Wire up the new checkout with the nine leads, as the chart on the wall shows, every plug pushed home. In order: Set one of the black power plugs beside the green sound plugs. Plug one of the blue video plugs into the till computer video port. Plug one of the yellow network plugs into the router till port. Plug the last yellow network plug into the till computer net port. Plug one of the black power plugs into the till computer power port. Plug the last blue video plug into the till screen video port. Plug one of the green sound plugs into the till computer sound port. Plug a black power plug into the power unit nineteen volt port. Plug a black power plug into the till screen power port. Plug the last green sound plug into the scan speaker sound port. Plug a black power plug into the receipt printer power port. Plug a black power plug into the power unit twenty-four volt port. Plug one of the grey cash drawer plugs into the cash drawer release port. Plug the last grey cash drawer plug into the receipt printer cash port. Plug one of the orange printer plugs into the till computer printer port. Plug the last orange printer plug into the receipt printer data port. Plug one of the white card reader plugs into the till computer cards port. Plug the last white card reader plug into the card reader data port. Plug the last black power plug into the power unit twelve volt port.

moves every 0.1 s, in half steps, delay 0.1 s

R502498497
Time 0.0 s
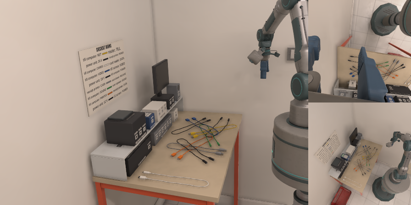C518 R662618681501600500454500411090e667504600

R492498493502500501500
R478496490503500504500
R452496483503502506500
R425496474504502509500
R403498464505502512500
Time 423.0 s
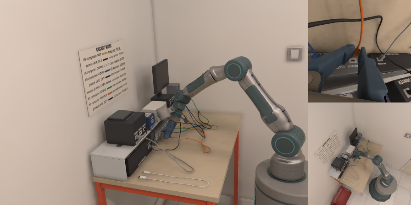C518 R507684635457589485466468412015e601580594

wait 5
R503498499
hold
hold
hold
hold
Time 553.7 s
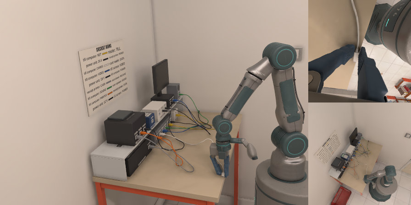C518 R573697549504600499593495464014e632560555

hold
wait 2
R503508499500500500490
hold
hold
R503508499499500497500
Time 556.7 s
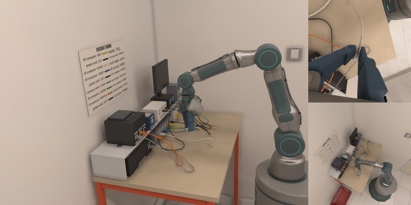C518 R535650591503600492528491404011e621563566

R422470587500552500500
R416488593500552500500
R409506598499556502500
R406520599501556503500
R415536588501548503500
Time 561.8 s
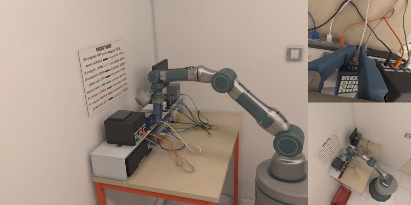C518 R497657626495598482464481409011e583592593

R492498507517500498500
R492498507518500496500
R493498505515500497500
R493498505514500499500
R491498504512500500500
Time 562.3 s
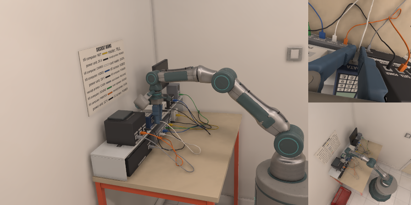C518 R497657627499600494464494407011e583591589

R491498504507500499500
hold
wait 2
R495498502
R492498502501500503500
R488498505
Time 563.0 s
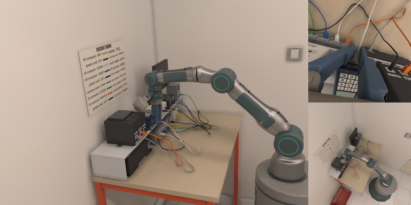C518 R497657627501600498464498407011e582591588

R485498506498500503500
hold
hold
R495498502
R497498501
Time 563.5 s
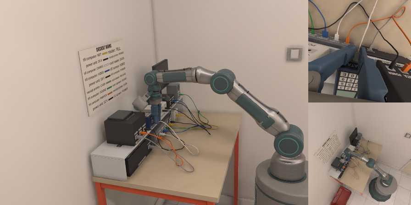C518 R496657628500600497463497407011e581592589

hold
hold
R503498499
R505498498
hold
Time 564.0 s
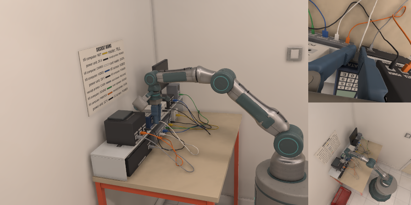C518 R496657628499600497464497407011e582591588

hold
hold
R505496498500500500510
R505496498500500500508
hold
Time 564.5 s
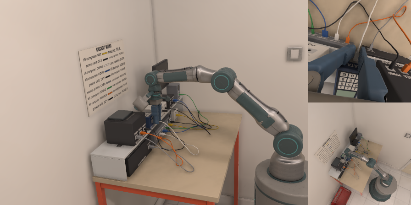C518 R496657628499600497464497407021e583590588

hold
R502490501
R500476500
R500460500
R504454497
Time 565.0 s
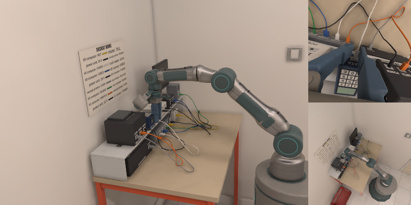C518 R496651628499600497464497407019e583591588

R520460493
R542472482
R555480480
R549486482
R532492488
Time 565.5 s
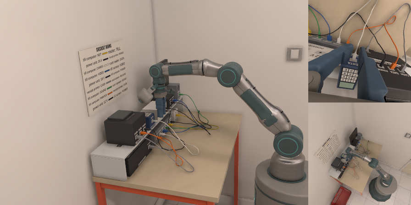C518 R505646624498600497464497407019e592582584

hold
R504498497
hold
hold
B501496500
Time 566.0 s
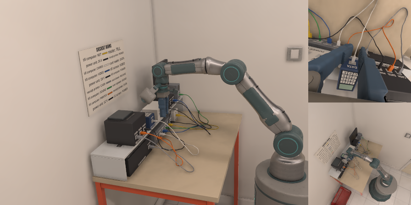C518 R507646624499600497464497407019e593580584

B502486500
B503471500
B504457500
B505447501
B506441501
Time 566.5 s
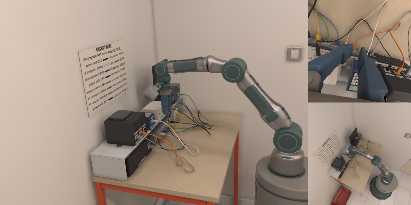C518 R514646642499600497464497407019e599581599

B507440501
B506443500
B505451500
B504462500
B502477500
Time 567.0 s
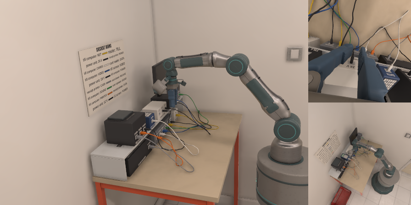C518 R523646666499600497464497407019e609580624

hold
hold
hold
hold
hold
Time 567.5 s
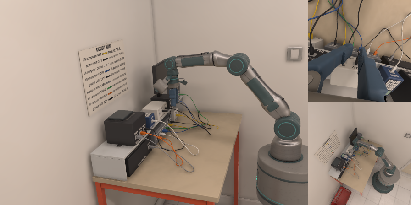C518 R523646666499600497464497407019e610580626

hold
R512498511500498500487
R523498529500496500500
R540496556500492500500
R555496578502488501500
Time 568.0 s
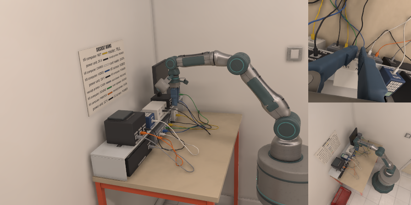C518 R527646672499600497467497406002e612580628

R568498595502486501500
R574498601501486498500
R574498605501486498500
R574498605503486499500
R577498605503484499500
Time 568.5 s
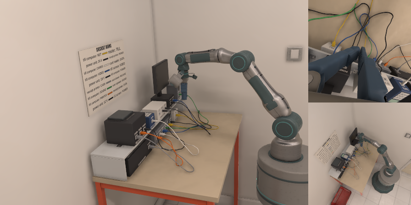C518 R546646698499600497480497402002e619580638

R575498604503484499500
R574498605503486499500
R573498603503486499500
R571506599504486497500
R566518591504486497500
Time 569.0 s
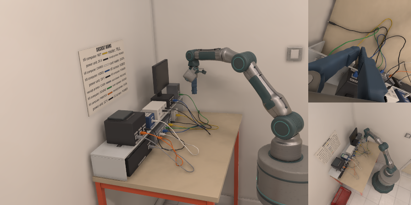C518 R567647728500600499495499400002e624585652

R554544576503486499500
R543570558503488499500
R531592543503490499500
R520602534503492499500
R505594528503494499500
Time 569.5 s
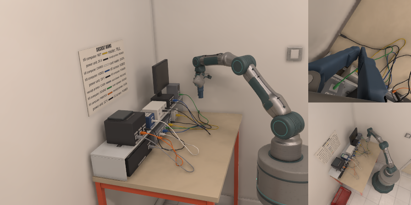C518 R575666741500600499504499400002e626591662

R492580523503496499500
R481560517
R477544512
R481528510
R488516505
